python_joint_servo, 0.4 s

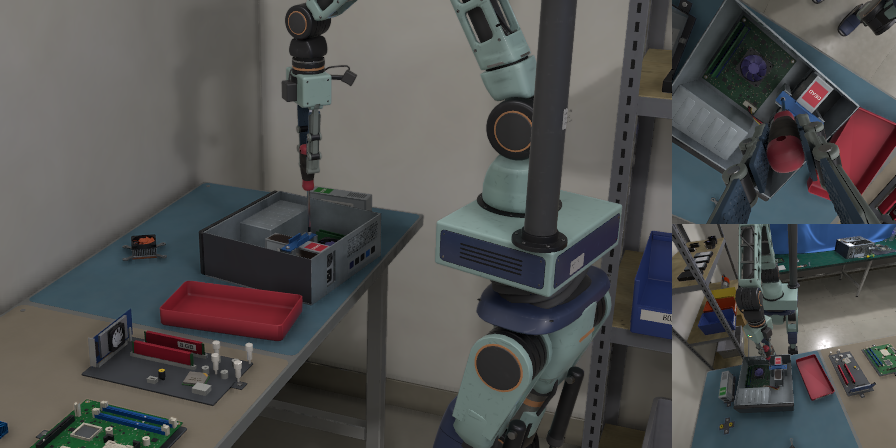R joints -8 22 -5 108 3 50 -59, 485 31 257, 0 0 -100, -87 49 0, 29. Torso joints 436. Base. Camera -775 1574 945, 56 -73 -38, -79 -61 0
arm.servo_j([-0.140, 0.378, -0.090, 1.884, 0.045, 0.880, -1.033])
arm.gripper.move(0.029)
torso.move(0.436)
base.move(0.000, 0.000, 0.000)

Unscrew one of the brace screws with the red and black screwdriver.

arm.servo_j([0.023, 0.377, 0.100, 1.892, -0.041, 0.868, -1.850])
arm.gripper.move(0.019)
